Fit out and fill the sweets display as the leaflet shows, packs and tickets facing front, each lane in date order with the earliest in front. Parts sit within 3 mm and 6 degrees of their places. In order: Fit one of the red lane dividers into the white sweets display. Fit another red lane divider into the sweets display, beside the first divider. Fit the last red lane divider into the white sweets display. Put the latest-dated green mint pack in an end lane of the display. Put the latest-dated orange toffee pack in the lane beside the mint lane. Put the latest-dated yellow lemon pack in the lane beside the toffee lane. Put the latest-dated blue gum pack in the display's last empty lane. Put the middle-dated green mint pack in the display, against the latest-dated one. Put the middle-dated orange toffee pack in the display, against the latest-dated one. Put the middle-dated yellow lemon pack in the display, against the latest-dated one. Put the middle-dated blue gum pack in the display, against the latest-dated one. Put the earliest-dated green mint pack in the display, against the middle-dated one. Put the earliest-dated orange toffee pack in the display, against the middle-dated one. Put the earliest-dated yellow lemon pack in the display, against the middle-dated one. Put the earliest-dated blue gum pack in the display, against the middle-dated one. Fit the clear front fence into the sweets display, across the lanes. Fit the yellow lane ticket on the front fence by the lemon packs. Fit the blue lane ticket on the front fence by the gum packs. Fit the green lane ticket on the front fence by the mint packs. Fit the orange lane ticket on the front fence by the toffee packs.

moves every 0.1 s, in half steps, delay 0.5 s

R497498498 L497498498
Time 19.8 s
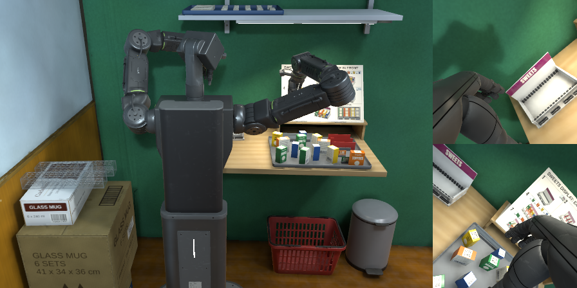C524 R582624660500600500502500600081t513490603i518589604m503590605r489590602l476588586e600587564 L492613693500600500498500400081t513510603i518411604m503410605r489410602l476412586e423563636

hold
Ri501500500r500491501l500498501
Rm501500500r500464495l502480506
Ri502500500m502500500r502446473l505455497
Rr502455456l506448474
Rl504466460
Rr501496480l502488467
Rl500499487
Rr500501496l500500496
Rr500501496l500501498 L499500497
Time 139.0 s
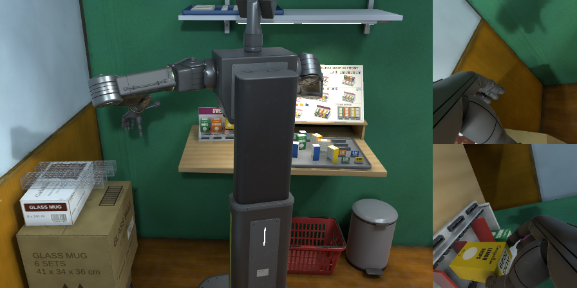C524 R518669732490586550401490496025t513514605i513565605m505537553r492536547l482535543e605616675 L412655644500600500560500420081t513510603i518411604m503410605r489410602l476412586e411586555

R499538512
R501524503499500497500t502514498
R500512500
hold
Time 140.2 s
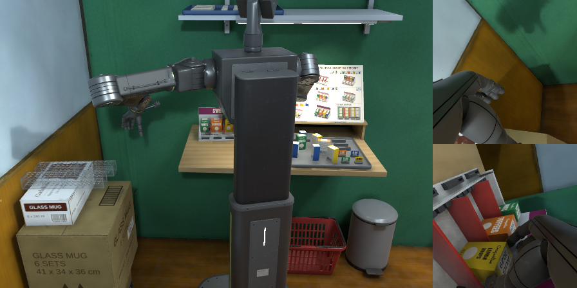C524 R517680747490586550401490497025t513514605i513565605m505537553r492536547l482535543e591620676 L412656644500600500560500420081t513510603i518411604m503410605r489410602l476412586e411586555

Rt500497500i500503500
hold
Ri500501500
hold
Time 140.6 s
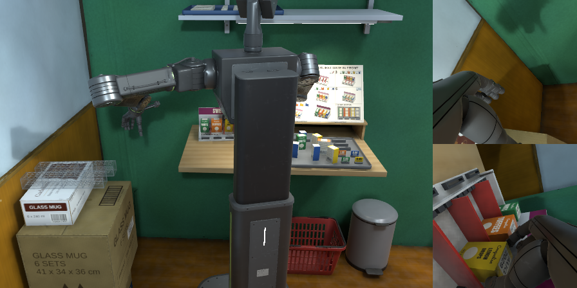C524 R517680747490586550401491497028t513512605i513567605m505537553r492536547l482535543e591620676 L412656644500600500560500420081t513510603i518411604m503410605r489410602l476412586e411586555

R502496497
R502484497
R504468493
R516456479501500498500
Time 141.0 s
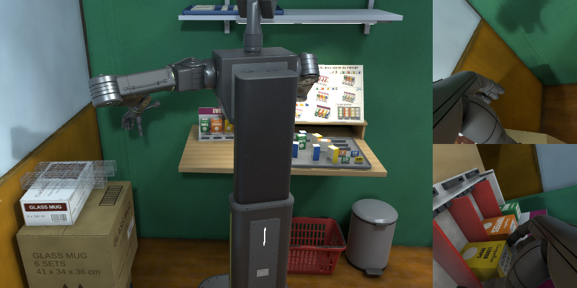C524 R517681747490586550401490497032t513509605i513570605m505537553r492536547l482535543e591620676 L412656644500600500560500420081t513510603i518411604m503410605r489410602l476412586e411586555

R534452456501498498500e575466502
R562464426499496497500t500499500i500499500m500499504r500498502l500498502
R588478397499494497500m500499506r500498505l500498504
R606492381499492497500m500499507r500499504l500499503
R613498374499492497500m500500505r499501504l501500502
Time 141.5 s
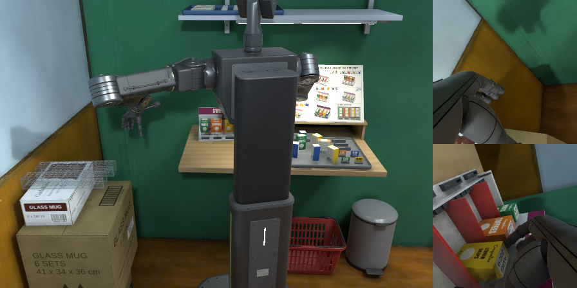C524 R517678747490586550401490497032t513509605i513570605m505537553r492536547l482535543e594618677 L412656644500600500560500420081t513510603i518411604m503410605r489410602l476412586e411586555

R620500378498492496500m500500503r500500504l501500501
R626500387498492496500m500501502l500500501
R636500401498490496500l500500501
R645502416498490496500m500500501r500500502l500500501
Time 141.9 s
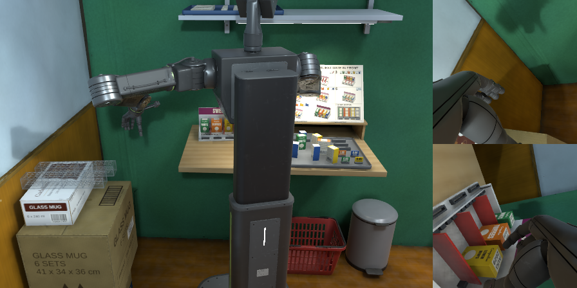C524 R527672735491586551400492495032t513509605i513570605m505536557r492534550l482533545e614614672 L412656644500600500560500420081t513510603i518411604m503410605r489410602l476412586e411586555

R654502435498490496500t500501500l500500501
R659502452498492496500l500500501
R664500470498492496500l500500501
R667500484499492494500l500500501
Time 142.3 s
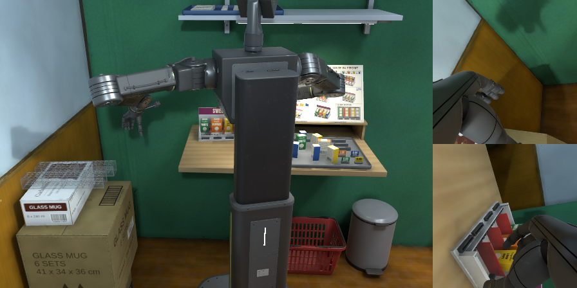C524 R546672716490586551401494490032t513509605i513570605m505537562r492534554l482533547e635609659 L412655644500600500560500420081t513510603i518411604m503410605r489410602l476412586e411586555

R668498494501492496500l500500502
R664500499502492497500
R639516501501494498500
R605530501501496498500
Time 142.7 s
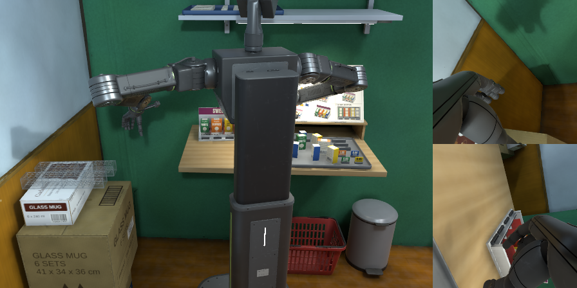C524 R571673706490586549401497485031t513509605i513570605m505536562r492534556l482533548e649598646 L412655644500600500560500420081t513510603i518411604m503410605r489410602l476412586e411586555

R563530499
R532518499
hold
hold
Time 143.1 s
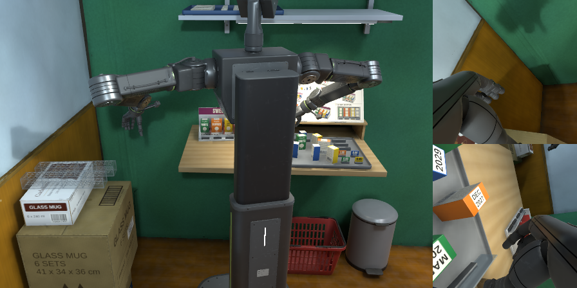C524 R598673704490587549402499481031t513509605i513570605m505536562r492534556l482533550e654592636 L412655644500600500560500420081t513510603i518411604m503410605r489410602l476412586e411586555

hold
hold
R501520498500502500500t500501500i500498500
R501538498500506500500t500506500i500494500m500500499r500500499l501500499
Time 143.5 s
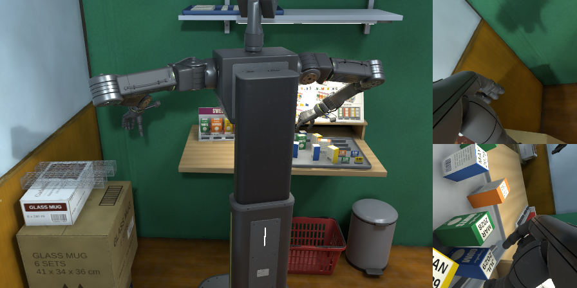C524 R608677704489587549402499479031t513509605i513570605m505536562r492534556l482533550e654592636 L412655644500600500560500420081t513510603i518411604m503410605r489410602l476412586e411586555

R499538497t500501500i500499500m499500500r500499500l501500500
Rt500507499i500494499m500500499r500500499l501500499
Rt500499500i500501500m500500501r499500500l500500501
hold
hold
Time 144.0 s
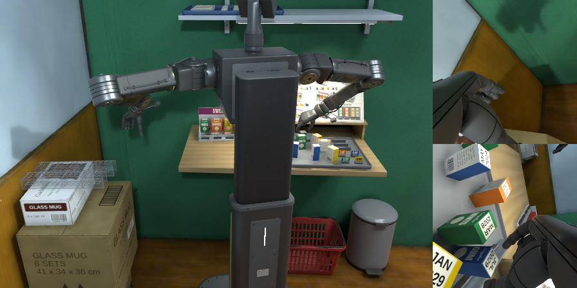C524 R609679704490587549402500480030t513510605i513569605m505536562r492534556l482533550e654594636 L412655644500600500560500420081t513510603i518411604m503410605r489410602l476412586e411586555

hold
Rr501500500
hold
R500498500
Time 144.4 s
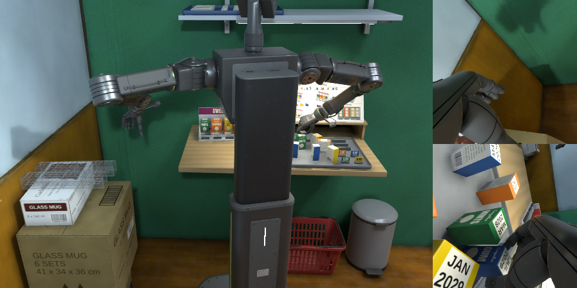C524 R608683704491587549402500482024t513514604i513565605m505536562r491534555l482533550e653595637 L412655644500600500560500420081t513510603i518411604m503410605r489410602l476412586e411586555

Rl500500499
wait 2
Rt500503500i500497500
Rt500509500i500492500
Rt500503500i500497500m500500499
Rt500508499i500493499m500500498r500500499l500500499
Rt500503500i500496500m500501500r499500500l501500500
Rt500504500i500495500m500500501
Rt500501500i500498500m500500501l500500501
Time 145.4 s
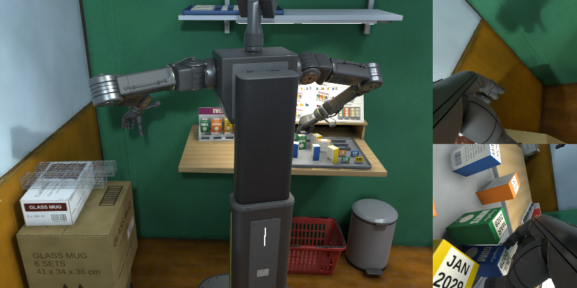C524 R608683704491587549402500482026t513513605i513565605m505536563r492534555l482533550e653595637 L412655644500600500560500420081t513510603i518411604m503410605r489410602l476412586e411586555

Rt500507498i500493498m500500499r500500499l500500499
Rt501512497i501489497m500500497r500500497l500500498
Rt501513497i502488497
Rt501514497i502487497m500500497l501500498
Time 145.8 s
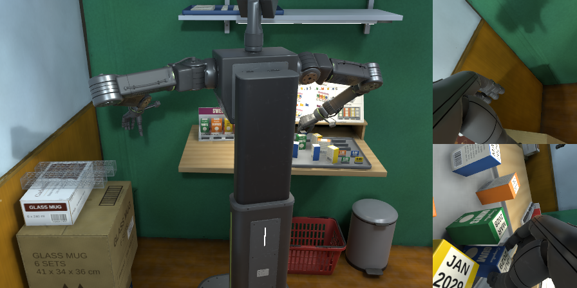C524 R608683704491587549402500482017t513519605i513560605m505537562r492534555l482533549e653595637 L412655644500600500560500420081t513510603i518411604m503410605r489410602l476412586e411586555

Rm500500497r500500498l501501498
Rr500500498
Rm500500497r500500498l500500498
hold
Rm500500497r500500498l500500498
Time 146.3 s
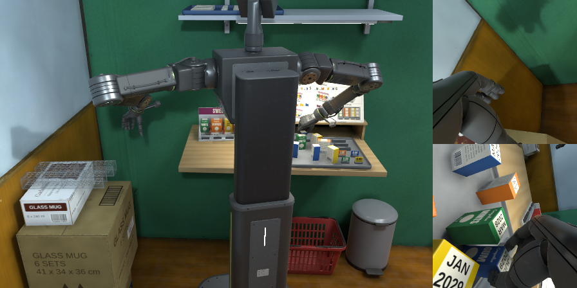C524 R608683704491587549402500482015t513520604i513558605m505537560r491534553l482533548e653595637 L412655644500600500560500420081t513510603i518411604m503410605r489410602l476412586e411586555

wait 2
R498496499m500501498r500501498l500501499
R498482499
R494464498
R480442501
R461428505
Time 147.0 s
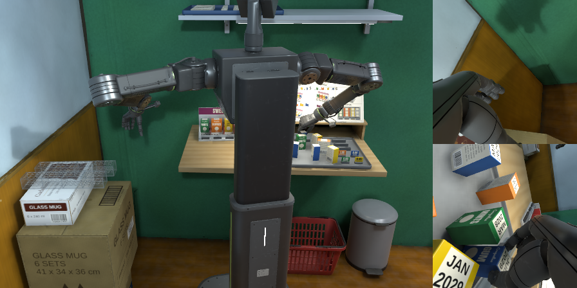C524 R608683704491587549402500482014t513521604i513558605m505537554r492534549l482534544e653595637 L412655644500600500560500420081t513510603i518411604m503410605r489410602l476412586e411586555

R425430512500504500500
R392442517500506500500
R367458522502508501500e480516544
R356470524502508501500e467530560
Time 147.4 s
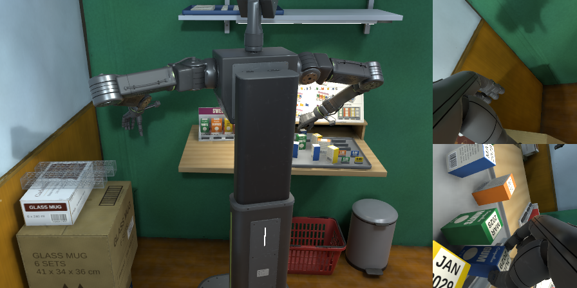C524 R607678705491587549402500482015t513521604i513558605m505538553r492534548l482535543e654593636 L412655644500600500560500420081t513510603i518411604m503410605r489410602l476412586e411586555

R352476527502508501500e458536570
R352480524502508501500e450538575
R350482523502508501500
R350482523502508501500
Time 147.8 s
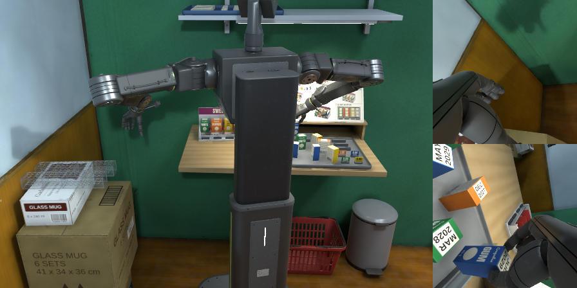C524 R592669707493587549401500485015t513521604i513558605m505538553r492534548l482535543e653592639 L412655644500600500560500420081t513510603i518411604m503410605r489410602l476412586e411586555

R349484524502508501500
R351488525502508501500
R353492529502510501500
R364498534500510500500
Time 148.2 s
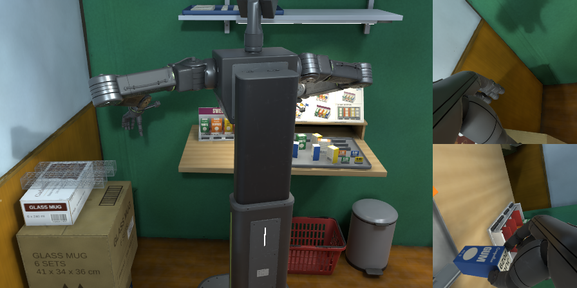C524 R568666712495587549401500489015t513521604i513558605m505538553r492534548l482535543e646599651 L412655644500600500560500420081t513510603i518411604m503410605r489410602l476412586e411586555

R393514544
R429528549
R464528539
hold
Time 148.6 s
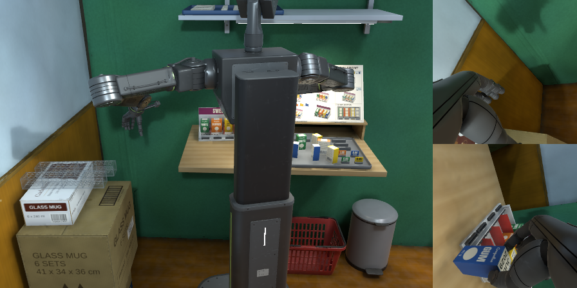C524 R544664717497587550400500493015t513521604i513558605m505538553r492534548l482535543e631607664 L412655644500600500560500420081t513510603i518411604m503410605r489410602l476412586e411586555

hold
hold
hold
hold
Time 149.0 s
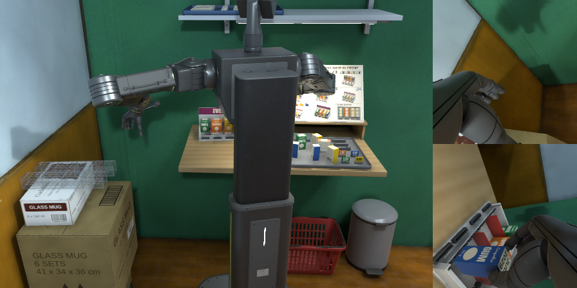C524 R529667725498587550400500496015t513521604i513558605m505538553r492534548l482535543e617613671 L412656644500600500560500420081t513510603i518411604m503410605r489410602l476412586e411586555

R501500498
hold
R504500498
R504500498
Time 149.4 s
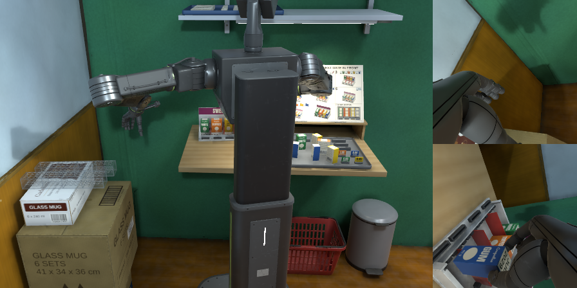C524 R529668726498587550400500496015t513521604i513558605m505538553r492534548l482535543e616613672 L412655644500600500560500420081t513510603i518411604m503410605r489410602l476412586e411586555

hold
R501500498
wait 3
R509502518500500514500
R517504540499500526500
R517510564499502526500
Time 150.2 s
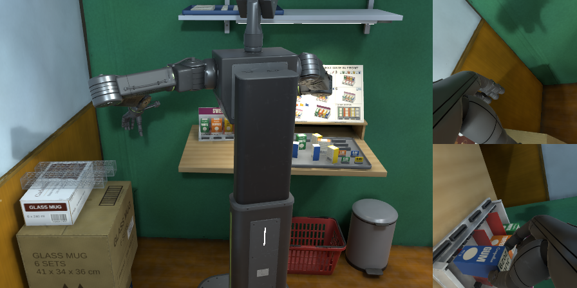C524 R529668726498587550400500496015t513521604i513558605m505538553r492534548l482535543e616613672 L412655644500600500560500420081t513510603i518411604m503410605r489410602l476412586e411586555

R511512577
R503516582
R499522581
R497534565
R498548547
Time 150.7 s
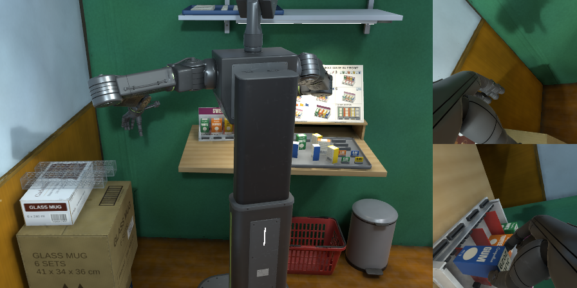C524 R530669729491587549400492495015t513521604i513558605m505538553r492534548l482535543e616613671 L412655644500600500560500420081t513510603i518411604m503410605r489410602l476412586e411586555

R501548524501500498500
R499540512502500497500
R501524503
hold
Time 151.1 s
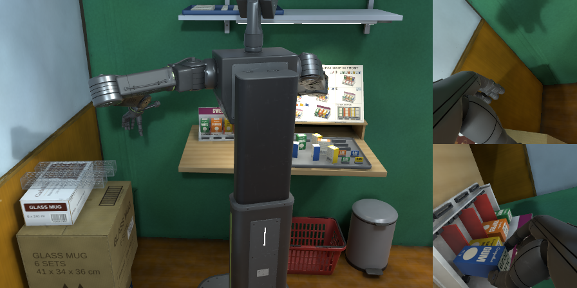C524 R530672743487586549401488496015t513521604i513558605m505538553r492534548l482535543e608615674 L412655644500600500560500420081t513510603i518411604m503410605r489410602l476412586e411586555

R501502498501500498500
hold
hold
Rt501510498i501490498r500501500l500500499
